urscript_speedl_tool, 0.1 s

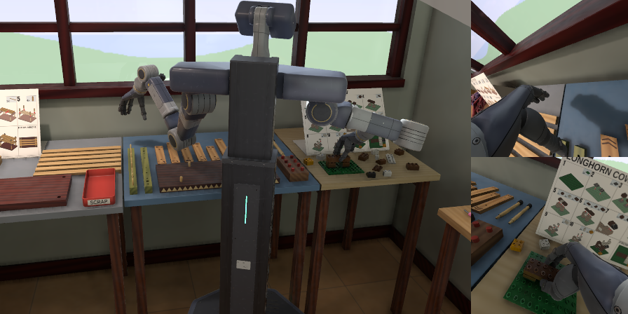R 465 752 1789, -32 95 -5, -18 0 98, 26, tips 16 27 124, 24 68 125, 7 68 124, -10 43 56, -22 42 51. L -424 637 1937, 0 100 0, 78 0 -63, 96, tips 15 12 123, 21 -106 124, 4 -106 125, -13 -107 122, -28 -104 102. Base. Camera 804, 1 39 92, 100 -3 0

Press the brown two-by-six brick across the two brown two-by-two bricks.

speedl(in_tool([-0.010, 0.001, 0.033, 0.00, 0.00, 0.00]), a=5) # right
rq_move(226) # right
set_thumb([0.002, 0.039, -0.030]) # right
set_index([-0.009, -0.011, -0.011]) # right
set_middle([0.001, -0.011, -0.011]) # right
set_ring([0.000, 0.000, 0.000]) # right
set_little([0.000, 0.000, 0.000]) # right
speedl(in_tool([-0.003, -0.003, 0.002, 0.00, 0.00, 0.00]), a=5) # left
rq_move(0) # left
set_thumb([0.000, 0.000, 0.000]) # left
set_index([0.000, 0.000, 0.000]) # left
set_middle([0.000, 0.000, 0.000]) # left
set_ring([0.000, 0.000, 0.000]) # left
set_little([0.000, 0.000, 0.000]) # left
set_base([0.000, 0.000, 0.00])
